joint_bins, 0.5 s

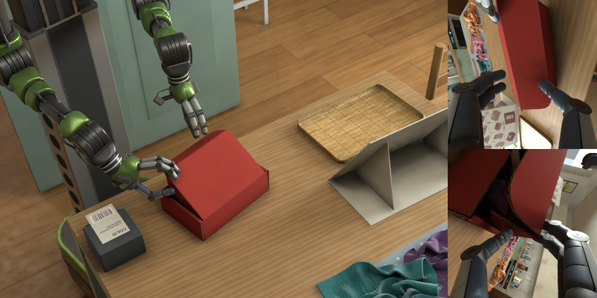R joints -3 -14 95 14 -47 -57, 510 -93 131, 72 64 -28, -3 43 90, 34, tips 0 -24 145, 12 31 147, -12 22 146. L joints -26 -11 113 -2 -100 6, 446 58 171, 66 -21 -73, -68 26 -69, 54, tips 0 36 145, 12 -35 146, -12 -35 147. Torso joints 792. Base. Camera 1490 -700 1293, -57 46 -68, 68 73 -7

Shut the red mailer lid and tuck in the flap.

128 128 128 128 128 128 70 128 127 128 128 128 128 128 129 128 123 140 117 132 117 143 109 128 128 128 128 128 128 128 128 128 128 128 128 128
